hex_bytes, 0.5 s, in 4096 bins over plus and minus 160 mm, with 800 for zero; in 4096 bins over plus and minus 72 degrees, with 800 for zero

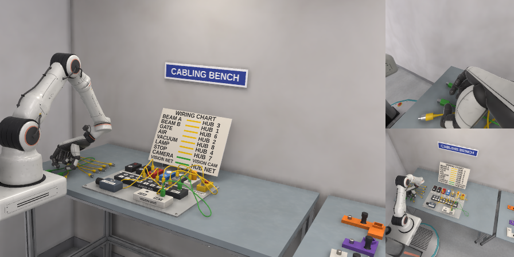R -605 643 1744, -16 86 -49, -95 -1 31, 15, tips 24 40 154, 25 91 157, 9 61 105, -14 58 94, -30 56 84. Base. Camera 671, 1 22 97, 100 -6 0

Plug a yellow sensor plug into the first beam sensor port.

7F07F6828800800800E798008177F980281680480180780C8007F380C7FA7F37FF800800800
